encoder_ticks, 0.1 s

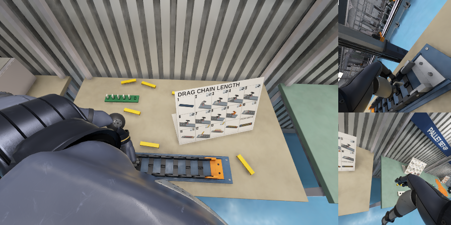R joints 79 98 -69 120 -98 64 -155, 440 -440 422, 0 0 -100, 100 0 0, 96, tips 15 -12 123, 21 106 124, 4 106 125, -13 107 122, -28 104 102. L joints -24 68 -33 118 91 -58 -141, 141 240 65, 15 -37 -92, 86 51 -6, 0, tips 15 -39 123, 17 -54 125, 7 -45 63, -10 -42 56, -22 -41 51. Torso joints 917. Base. Camera 106 36 752, 43 28 -86, 55 -84 0
2950,3160,1266,3409,930,2781,283,96,15,-12,123,21,106,124,4,106,125,-13,107,122,-28,104,102,1774,2825,1670,3386,3087,1392,443,0,15,-39,123,17,-54,125,7,-45,63,-10,-42,56,-22,-41,51,917,0,0,2048

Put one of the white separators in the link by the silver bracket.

2950,3162,1265,3409,930,2780,283,96,15,-12,123,21,106,124,4,106,125,-13,107,122,-28,104,102,1801,2792,1662,3338,3114,1349,423,0,16,-50,120,18,-43,121,7,-45,63,-10,-42,57,-21,-40,52,917,0,0,2048
